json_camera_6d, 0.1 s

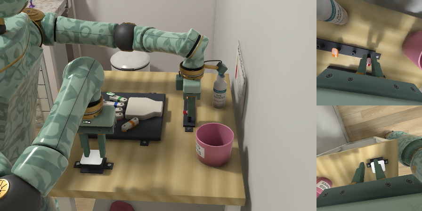R -152 109 946, 2 82 57, -100 -3 8, 27. L 97 14 1169, 3 82 56, -7 56 -82, 15. Base. Camera 725, -2 -82 -57
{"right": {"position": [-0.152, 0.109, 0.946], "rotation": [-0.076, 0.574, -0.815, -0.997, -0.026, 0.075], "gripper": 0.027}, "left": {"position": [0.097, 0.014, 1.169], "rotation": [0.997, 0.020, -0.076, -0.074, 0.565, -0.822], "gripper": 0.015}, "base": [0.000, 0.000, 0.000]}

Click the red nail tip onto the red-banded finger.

{"right": {"position": [-0.152, 0.109, 0.946], "rotation": [-0.076, 0.574, -0.816, -0.997, -0.026, 0.075], "gripper": 0.027}, "left": {"position": [0.075, 0.000, 1.160], "rotation": [0.997, 0.021, -0.076, -0.074, 0.566, -0.821], "gripper": 0.009}, "base": [0.000, 0.000, 0.000]}
